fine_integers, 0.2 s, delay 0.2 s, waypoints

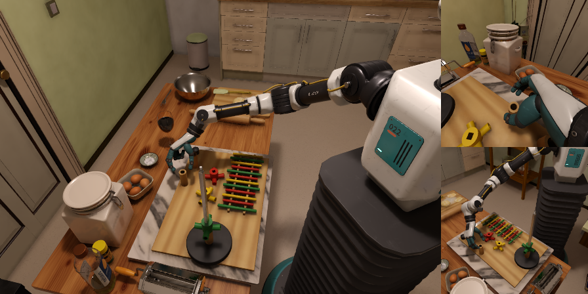R 460 -502 880, 16 55 -82, 96 -28 0, 50, tips 15 14 125, 24 80 126, 6 80 125, -10 40 66, -21 39 60. Base. Camera 573 282 1712, -24 -69 -69, -93 36 -3
45971,-50240,87963,-21486,-16202,-6876,5034,1520,1427,12453,2371,7973,12566,646,7951,12547,-979,3980,6607,-2094,3883,5955,0,0,0

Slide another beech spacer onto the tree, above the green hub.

46009,-50717,87423,-21558,-16200,-6867,5090,1527,1355,12455,2369,8007,12565,642,7954,12543,-991,4074,6505,-2069,3873,5958,-8,-19,0
